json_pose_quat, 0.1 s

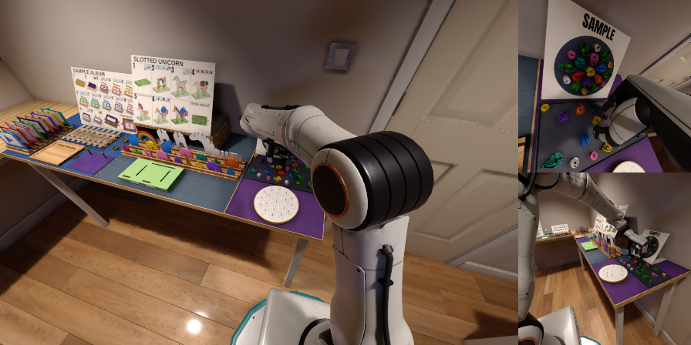R 638 246 50, 0 1 -100, 76 -65 0, 25, tips 22 34 176, 22 98 178, 9 61 105, -14 57 94, -31 56 85. Camera 20 178 611, 68 17 -71, 25 -97 0
{"arm": {"position": [0.638, 0.246, 0.050], "rotation": [0.003, -0.907, -0.420, -0.003], "gripper": 0.025, "thumb": [0.022, 0.034, 0.176], "index": [0.022, 0.098, 0.178], "middle": [0.009, 0.061, 0.105], "ring": [-0.014, 0.057, 0.094], "little": [-0.031, 0.056, 0.085]}}

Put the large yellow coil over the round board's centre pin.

{"arm": {"position": [0.638, 0.246, 0.048], "rotation": [0.002, -0.922, -0.388, -0.002], "gripper": 0.019, "thumb": [0.022, 0.038, 0.176], "index": [0.022, 0.094, 0.178], "middle": [0.009, 0.062, 0.106], "little": [-0.030, 0.056, 0.085]}}
